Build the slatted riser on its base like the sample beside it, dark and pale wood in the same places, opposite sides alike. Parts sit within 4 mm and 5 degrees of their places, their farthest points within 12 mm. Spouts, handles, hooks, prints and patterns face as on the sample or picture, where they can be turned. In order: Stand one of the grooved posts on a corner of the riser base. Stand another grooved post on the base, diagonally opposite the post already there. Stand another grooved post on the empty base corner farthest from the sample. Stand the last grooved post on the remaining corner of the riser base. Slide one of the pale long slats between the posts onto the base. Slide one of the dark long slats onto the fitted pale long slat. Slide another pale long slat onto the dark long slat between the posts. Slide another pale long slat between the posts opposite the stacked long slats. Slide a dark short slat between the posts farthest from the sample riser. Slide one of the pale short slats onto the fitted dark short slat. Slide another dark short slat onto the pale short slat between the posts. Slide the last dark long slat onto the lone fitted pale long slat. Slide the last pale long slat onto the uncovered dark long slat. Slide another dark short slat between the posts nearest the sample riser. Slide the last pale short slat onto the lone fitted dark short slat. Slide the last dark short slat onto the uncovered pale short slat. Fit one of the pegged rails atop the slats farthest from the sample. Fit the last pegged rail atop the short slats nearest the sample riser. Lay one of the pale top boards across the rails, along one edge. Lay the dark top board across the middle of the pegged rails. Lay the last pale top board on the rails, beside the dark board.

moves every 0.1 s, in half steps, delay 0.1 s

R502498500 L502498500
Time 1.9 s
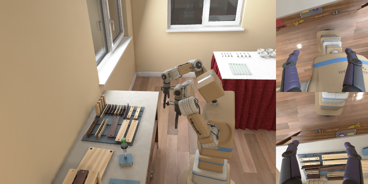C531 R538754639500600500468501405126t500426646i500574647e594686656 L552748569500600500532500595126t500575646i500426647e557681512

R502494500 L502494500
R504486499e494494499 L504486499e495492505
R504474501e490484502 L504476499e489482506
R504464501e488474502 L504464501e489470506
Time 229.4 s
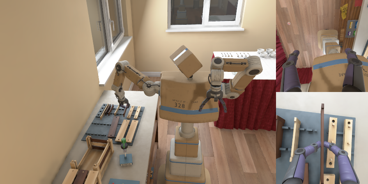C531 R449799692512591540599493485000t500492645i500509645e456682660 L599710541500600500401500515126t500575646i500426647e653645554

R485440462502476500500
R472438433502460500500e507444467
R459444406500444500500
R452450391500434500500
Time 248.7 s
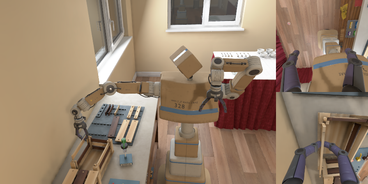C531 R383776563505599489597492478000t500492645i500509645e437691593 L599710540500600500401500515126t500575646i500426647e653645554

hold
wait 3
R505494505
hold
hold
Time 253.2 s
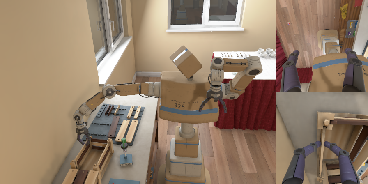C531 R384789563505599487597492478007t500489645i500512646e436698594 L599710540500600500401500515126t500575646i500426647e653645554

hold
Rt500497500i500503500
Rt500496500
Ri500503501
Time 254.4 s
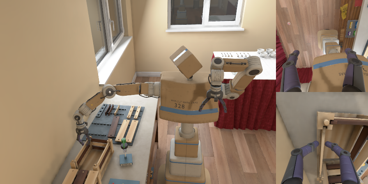C531 R383787563505599486597492478016t500484646i500516646e436696594 L599710540500600500401500515126t500575646i500426647e653645554

R509442534504500499500t500502500i500496499
R513442566509500498500t500505498i500491497
R517454597513498498500t500498502i500504502
R519470620515498497500t500498501i500505502
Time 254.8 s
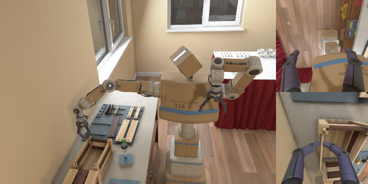C531 R385777575506599491597493478004t500488645i500508644e437686601 L599710540500600500401500515126t500575646i500426647e653645554

R521484633517498497500
R520496634517498497500
R522504635517498497500
R523508633517500495500
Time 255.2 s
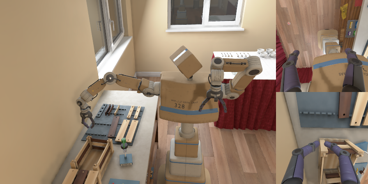C531 R389776599507600500597493479012t500485646i500514647e437681611 L599710540500600500401500515126t500575646i500426647e653645554

R521512629517500495500
R519518628519498498500
R519526628517498497500
R520530624515498497500
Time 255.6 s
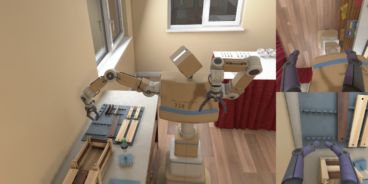C531 R393780627510599512597493479012t500485646i500514647e438680620 L599710540500600500401500515126t500575646i500426647e653645554

R518536614515498497500
R516540597515498499500
R514540576510500500500
R510536551506500499500
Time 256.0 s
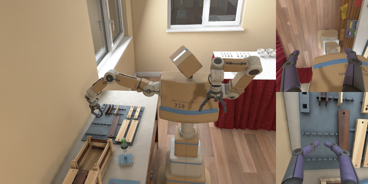C531 R396790651512597522597492479012t500485646i500514647e437687627 L599710540500600500401500515126t500575646i500426647e653645554

R506528530
R504520513
R501510504502500502500
hold
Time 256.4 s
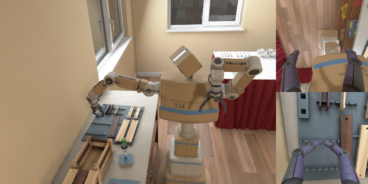C531 R396795655512596524597493479012t500485646i500514647e436692628 L599710540500600500401500515126t500575646i500426647e653645554

hold
R504496501
hold
B499500500
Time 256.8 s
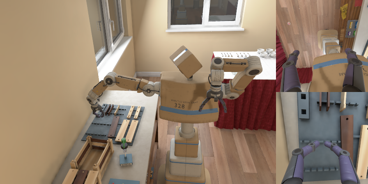C531 R397795655512596524597493479012t500485646i500514647e436692628 L599710540500600500401500515126t500575646i500426647e653645554

B492500500
B479500500
B465500500
B453500500
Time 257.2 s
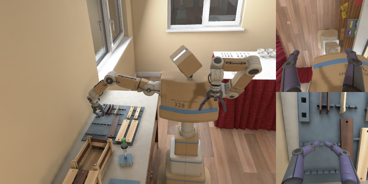C531 R398795662512596524597493479012t500485646i500514647e437692636 L600710548500600501401500515126t500575646i500426647e654645562

B445500499
B441500499
B439500499
B445500500
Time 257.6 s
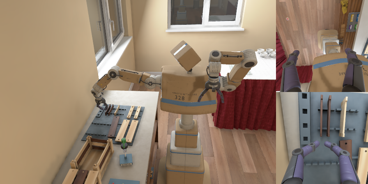C531 R402795688512596524597493479012t500485646i500514647e441692661 L604709573500600500401500515126t500575646i500426647e658645586

B452500500
B464500500
B478500499
hold
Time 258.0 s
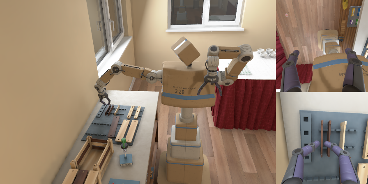C531 R404795705512596523597493478012t500485646i500514647e443692676 L607709590500600500401500515126t500575646i500426647e660645602

hold
hold
hold
hold
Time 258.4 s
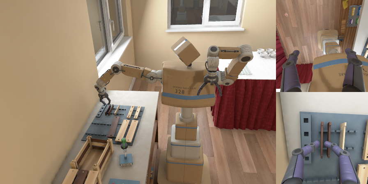C531 R404795704512596524597493478012t500485646i500514647e444692677 L606710588500600501401500515126t500575646i500426647e660645602

hold
hold
hold
R506502499
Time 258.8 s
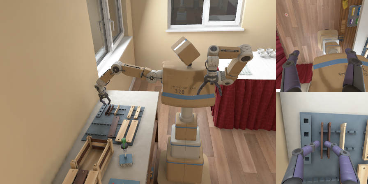C531 R404795704512596524597493478012t500485646i500514647e444692677 L606710589500600500401500515126t500575646i500426647e660645602

R511510498
R508514500
R504514501
R504510501
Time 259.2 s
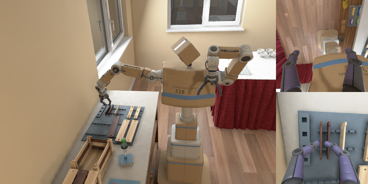C531 R405798704512596524597493478012t500485646i500514647e443693677 L606710589500600500401500515126t500575646i500426647e660645602

R504504501
L504498503
hold
hold
hold
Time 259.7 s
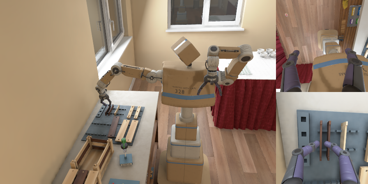C531 R405799704512596524597493478012t500485646i500514647e443694677 L606710589500600500401500515126t500575646i500426647e660645602

hold
hold
R500498502
hold
R502498500
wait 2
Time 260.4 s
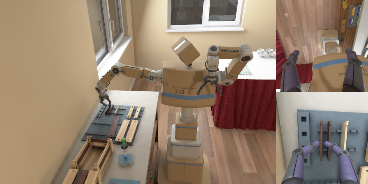C531 R405799703512596524597493478012t500485646i500514647e443694677 L606710589500600500401500515126t500575646i500426647e660645602

R502514502
R500530502
R502536500
R502528500
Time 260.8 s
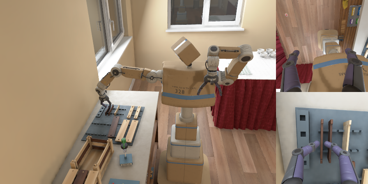C531 R405805703512596524597493478012t500485646i500514647e442699676 L606710589500600500401500515126t500575646i500426647e660645602

R504518503
R504508503
hold
R502500500
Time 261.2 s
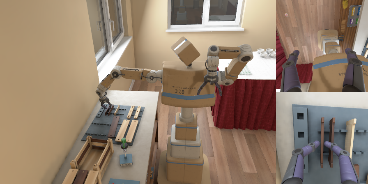C531 R405808704512596524597493478012t500485646i500514647e442701676 L606710589500600500401500515126t500575646i500426647e660645602

R502498500
hold
Rt500505500i500495500
R504496501500502500500
R506496501t500505500i500495500
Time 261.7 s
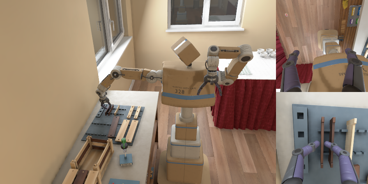C531 R405808704512596524597493478008t500488646i500512647e442702676 L606710589500600500401500515126t500575646i500426647e660645602

Rt500505500i500494500
R504496501t500510496i500485493
R502488500t500519489i500470482
R502480500t500527482i500460470
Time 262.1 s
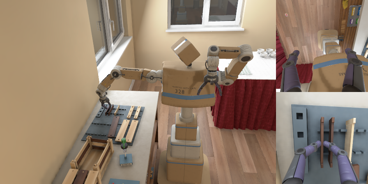C531 R405808703512596524597493478002t500491646i500509647e442701676 L606710589500600500401500515126t500575646i500426647e660645602

R502470502
R502464502t500527483i500461471
R504466501
R504472501
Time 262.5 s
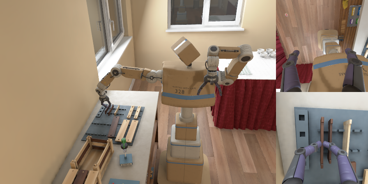C531 R405802703512596524597493478000t500492645i500509646e443696676 L606710589500600500401500515126t500575646i500426647e660645602

R504484501
R502492500
hold
hold
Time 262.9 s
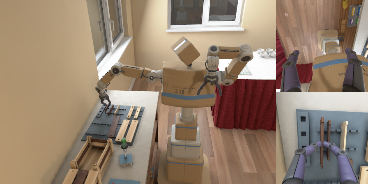C531 R405799703512596524597493478000t500492645i500509646e443694676 L606710589500600500401500515126t500575646i500426647e660645602

R502478500
R503456496500496500500
R505434483500486500500
R509424463500472500500
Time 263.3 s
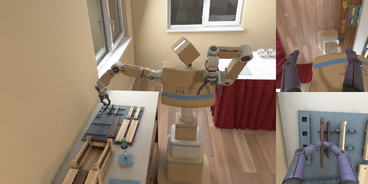C531 R405794702512596524598493480000t500492645i500509646e445687676 L606709589500600500401500515126t500575646i500426647e660645602

R512420437500454498500
R514422415498440498500
R514434407498434498500
R515442403500430498500
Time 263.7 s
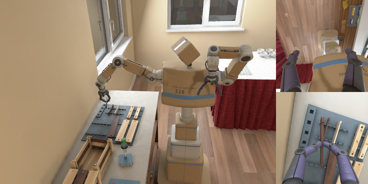C531 R407778688503596527598493516000t500492645i500509646e451670669 L606710589500600500401500515126t500575646i500426647e660645602

R517454403500430498500
R516462405500430498500
R514468405500430498500
R514474407498432498500
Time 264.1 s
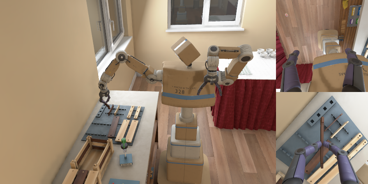C531 R410769667489596526577491563000t500492645i500509646e458660659 L606710589500600500401500515126t500575646i500426647e660645602

R513480411498436498500e512486490
R513488423500444498500e498502510
R509496441500454500500e491510515
R509502455500464500500e488512508
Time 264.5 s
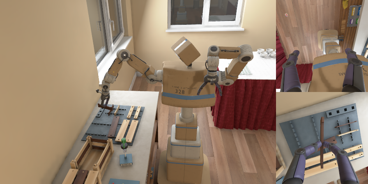C531 R412766648480596519541490591000t500492645i500509646e459659659 L606710589500600500401500515126t500575646i500426647e660645602

R508506471498478500500e489512502
R505510485498488500500
R503506494
hold
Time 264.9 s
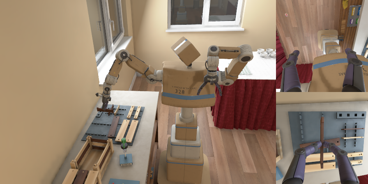C531 R412768642478596515527491596000t500492645i500509646e457660659 L606710589500600500401500515126t500575646i500426647e660645602

R502498502500500500500
hold
hold
B502500500
B506500500
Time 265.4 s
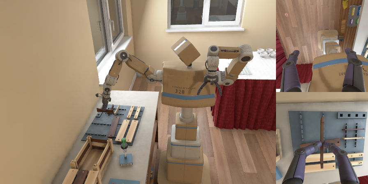C531 R412768642478596515527491596000t500492645i500509646e457660659 L606709589500600500401500515126t500575646i500426647e660645602

B510500500
R502496498 B515500500
B519500500
B523500500
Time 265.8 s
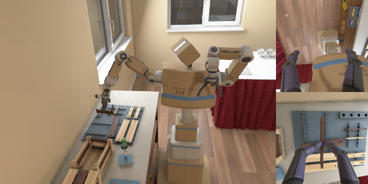C531 R411768636478596515527491596000t500492645i500509646e456660653 L605710583500600500401500515126t500575646i500426647e659645596

B527500500
B531500499
B534501499
B537501500
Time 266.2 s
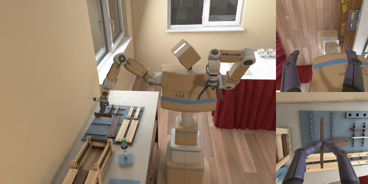C531 R409768624478596515527491596000t500492645i500509646e454660640 L603710570500600500401500515126t500575646i500426647e657645583

B541500500
B544500500
B546500500
Rt500526485i500460471 B547501500
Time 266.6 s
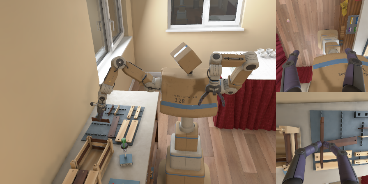C531 R406768605478596516527491596000t500492645i500509646e452661622 L601710552500600501401500515126t500575646i500426647e654645565

B550501499
B551500499
B551500500
B552500500
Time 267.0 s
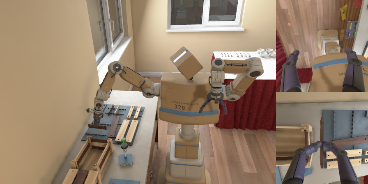C531 R403768584478596516527491596000t500492645i500508646e449660601 L597710530500600500401500515126t500575646i500426647e651645544

B552501499
B551501499
B551500500
B552500500
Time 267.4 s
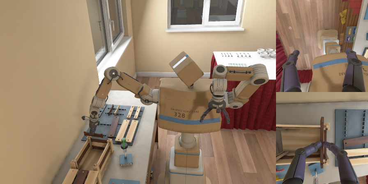C531 R400768563478596515527491596000t500492645i500508646e445660579 L594709509500600500401500516126t500575646i500426647e648645522

B549500500
B548500500
B546501500
B543501499
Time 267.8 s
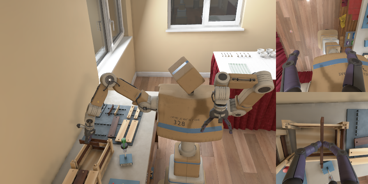C531 R397768542478596516527491596000t500492645i500508646e442660559 L591710488500600501401500516126t500575646i500426647e645645502

B542500499
B538500500
B536500500
B532500500
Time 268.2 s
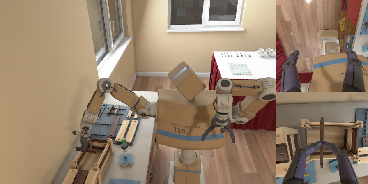C531 R394768526478596516527491596000t500492645i500508646e440660543 L588709472500600500401500516126t500575646i500426647e642645485

B528500500
B523501500
B519501499
B515500499
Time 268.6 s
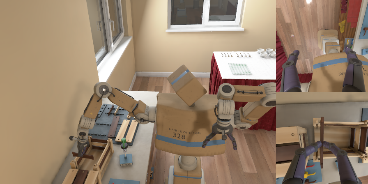C531 R393768516478596516527491596000t500492645i500508646e438660533 L587709461500600500401500516126t500575646i500426647e641645475

B511500500
B507500500
hold
hold
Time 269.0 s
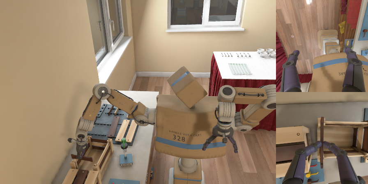C531 R392768513478596516527491596000t500492645i500508646e438660529 L586709458500600500401500516126t500575646i500426647e640645471

hold
hold
hold
R509512504500498500500
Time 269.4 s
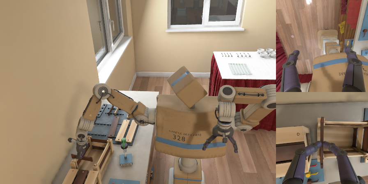C531 R392768513478596516527491596000t500492645i500508646e438660529 L586709458500600500401500516126t500575646i500426647e640645471

R515524507
R511522506500498500500
R506512503
R504506501
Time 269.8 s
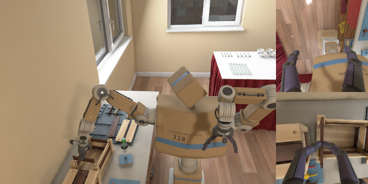C531 R394773513478596515526491596000t500492645i500508646e436663529 L586709458500600500401500516126t500575646i500426647e640645471

R504504501
hold
R502498502
hold
hold
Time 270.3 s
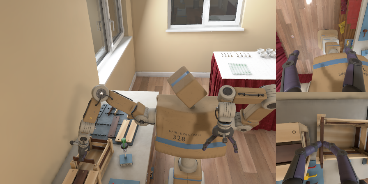C531 R394774513478596515526491596000t500492645i500508646e435663529 L586709458500600500401500516126t500575646i500426647e640645471

R500504502498502502500
R500510502498506502500
R500510502
R502508500
hold
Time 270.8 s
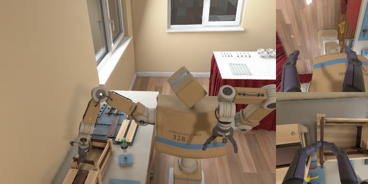C531 R394776513478596515529492595000t500492645i500508646e434665529 L586709458500600500401500516126t500575646i500426647e640645471

hold
hold
R502498502498500500500
R504498501
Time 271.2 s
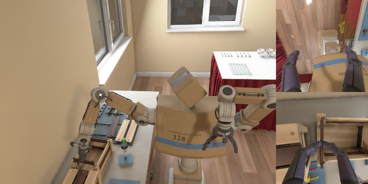C531 R394777513478596515529492595000t500492645i500508646e434666529 L586710458500600500401500516126t500575646i500426647e640645471

R504500501
R504504501
R502508502
R502508502
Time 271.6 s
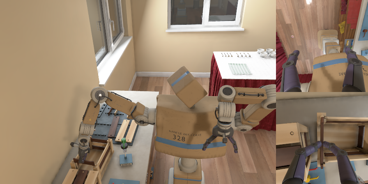C531 R394778513478596515529492595000t500492645i500508646e433666529 L586710458500600500401500516126t500575646i500426647e640645471

R504504501
R504500501
hold
hold
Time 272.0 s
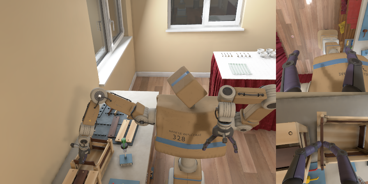C531 R394779513478596514529492596000t500492645i500508646e433667529 L586709458500600500401500516126t500575646i500426647e640645471

R500498502500498500500
R498496502
R498496502
R498498502
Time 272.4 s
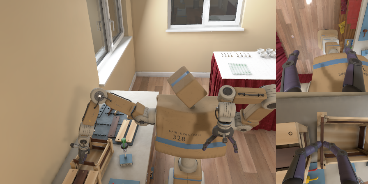C531 R393779513478597514528492596000t500492645i500508646e432667529 L586710458500600500401500516126t500575646i500426647e640645471

R500500502
R502502502
hold
hold
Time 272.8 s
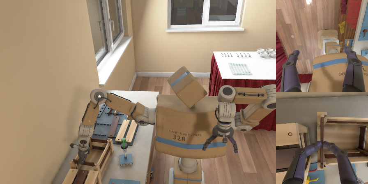C531 R393780513478596514528492596000t500492645i500508646e432668529 L586710458500600500401500516126t500575646i500426647e640645471

hold
R504520501
R504546501
R504572501500498500500
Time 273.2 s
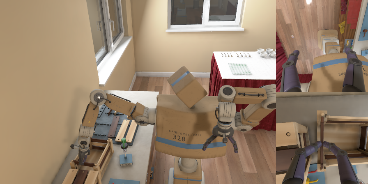C531 R393783513478596515528492596000t500492645i500508646e431669529 L586710458500600500401500516126t500575646i500426647e640645471

R506584501
R506578503
R506562503500498502500
R506538501
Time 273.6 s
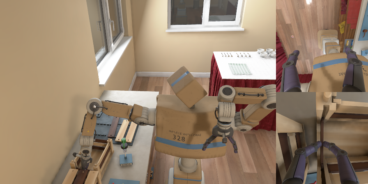C531 R394802513478596515527491596000t500492645i500508646e424686527 L586709458500600500401500516126t500575646i500426647e640645471

R506524501
R504512503
R504508503
hold
